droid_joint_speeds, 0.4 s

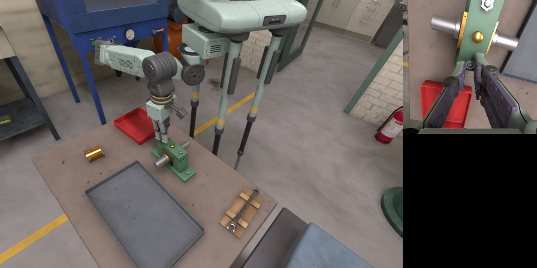R joints 10 106 -69 111 -66 103 -14, 499 316 114, 0 0 -100, 86 51 0, 12. Torso joints 612. Base. Camera 688 808 620, -42 -60 -69, -86 50 8

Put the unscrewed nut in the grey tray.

[-0.01, 0.02, -0.02, -0.03, 0.00, -0.02, -2.10, 0.94, 0.001, 0.000, 0.000, 0.000]
